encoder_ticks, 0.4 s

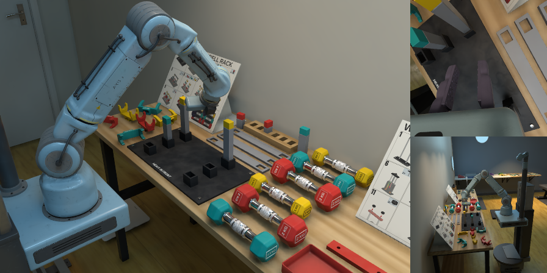R joints 25 36 26 106 23 46 68, 580 54 160, 14 58 -80, 94 -34 -7, 29. Torso joints 510. Base. Camera -183 -962 745, 53 70 -47, 79 -61 -2
2334,2460,2342,3255,2306,2568,2818,29,510,0,0,2048

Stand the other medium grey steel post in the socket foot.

2290,2485,2198,3107,2263,2595,2996,39,510,0,0,2048
